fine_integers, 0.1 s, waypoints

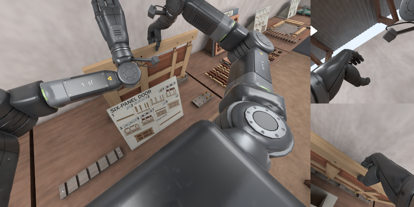R 517 -363 392, 0 5 -100, 100 6 0, 22, tips 14 29 125, 21 66 125, 4 65 125, -12 65 121, -28 64 109. L 495 -178 560, 98 -18 1, 2 7 -100, 60, tips 15 -9 124, 21 -84 126, 4 -84 126, -12 -84 122, -27 -87 109. Base. Head -35 55. Camera 51 -43 672, 47 -33 -82, -57 -82 0
51738,-36272,39162,-21260,-22668,-571,2159,1415,2882,12451,2062,6561,12535,361,6521,12498,-1249,6492,12098,-2797,6404,10942,49455,-17833,55963,-10572,13613,-12901,6015,1528,-880,12432,2131,-8378,12556,386,-8412,12561,-1218,-8441,12156,-2719,-8684,10945,0,0,0,-6087,9583

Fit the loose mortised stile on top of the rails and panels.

51731,-36302,38857,-21159,-22751,-616,737,1389,6912,10544,2007,4279,11641,430,5414,12003,-1210,6063,11977,-2741,6160,10904,49506,-17751,55951,-10586,13593,-12905,6041,1470,-818,12427,2128,-8397,12556,389,-8431,12564,-1208,-8444,12157,-2701,-8639,10917,-16,56,8,-6037,9583
